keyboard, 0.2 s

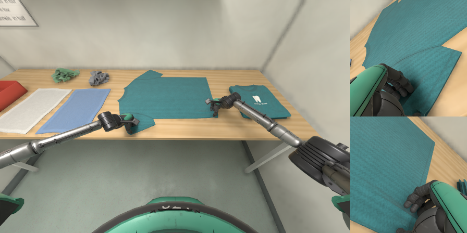R 248 555 521, 0 100 1, 1 -1 100, 37, tips 15 20 124, 21 72 125, 4 72 125, -12 71 122, -27 73 109. L -249 554 394, 1 100 1, 0 1 -100, 38, tips 15 -18 124, 21 -71 126, 4 -72 125, -12 -71 122, -27 -72 109. Base. Head 0 46. Camera 1370, 0 75 66, 100 0 0

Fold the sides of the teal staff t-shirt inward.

R> x8 thumb 0 3 0 index 0 -1 0 middle 0 -3 0 ring 0 -3 0 little 0 -3 0 L> x10 thumb 0 -1 0 index 0 4 0 middle 0 3 0 ring 0 3 0 little 0 3 0
